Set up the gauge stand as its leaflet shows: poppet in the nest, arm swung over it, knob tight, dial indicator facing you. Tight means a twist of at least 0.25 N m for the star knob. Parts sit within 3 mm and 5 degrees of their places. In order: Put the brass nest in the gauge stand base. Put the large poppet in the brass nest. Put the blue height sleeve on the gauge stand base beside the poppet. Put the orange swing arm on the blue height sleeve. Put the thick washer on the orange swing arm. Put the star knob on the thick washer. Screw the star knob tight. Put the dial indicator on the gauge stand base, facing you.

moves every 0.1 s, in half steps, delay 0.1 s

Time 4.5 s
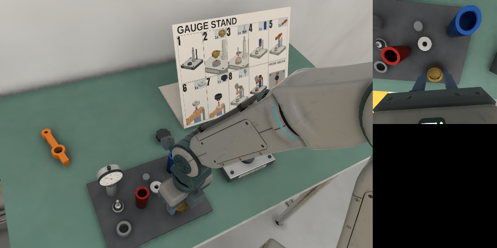C550 R522664319500600500579500562039e556531287

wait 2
R510480507
R523460518
R546450536
R566452553
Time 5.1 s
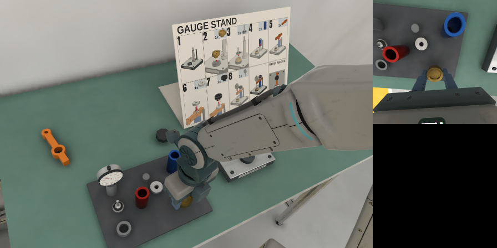C550 R527657323500600500579500562039e562529283

R579458564
R583464566502500499500
R584470568
R585476569
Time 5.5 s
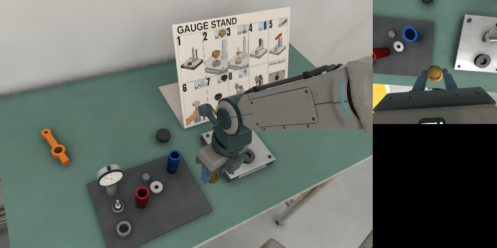C550 R544649337500600500579500562039e570527281

R586482571
R587492568
R581506564
R572520559
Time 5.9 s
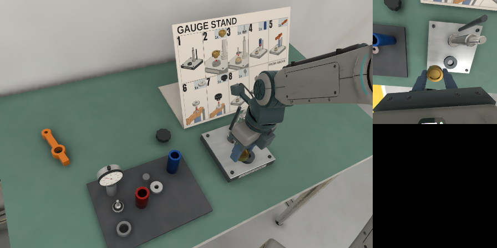C550 R562647352500600500579500562039e572529288

R548532539
R524536520
R507524507
R501510502
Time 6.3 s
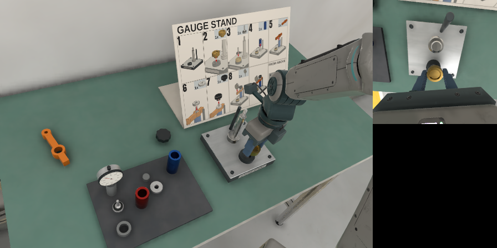C550 R569654357500600500579500562039e572532297

R499502498
hold
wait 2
R499500498
R496502498
